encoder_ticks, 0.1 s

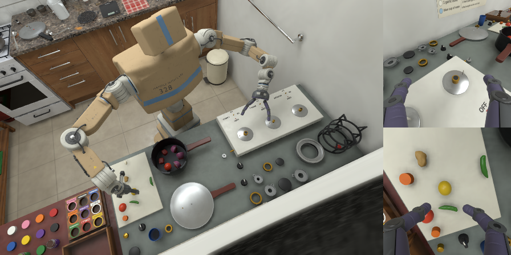R joints 109 66 -129 82 -69 10 54, 353 -538 894, -1 1 -100, 63 78 0, 57, tips 0 -37 146, 0 36 146. L joints 29 57 -19 100 -60 6 144, 473 270 985, 49 -69 -53, -82 -58 0, 126, tips 0 75 146, 0 -74 147. Torso joints 526. Base. Camera 757 -307 1970, -41 22 -88, 61 79 -8
3289,2803,584,2985,1261,2167,2667,57,0,-37,146,0,36,146,2383,2694,1835,3190,1371,2119,3690,126,0,75,146,0,-74,147,526,0,0,2048

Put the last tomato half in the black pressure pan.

3263,2777,560,2819,1282,2232,2507,57,0,-37,146,0,36,146,2383,2694,1835,3189,1371,2119,3689,126,0,75,146,0,-74,147,526,0,0,2048
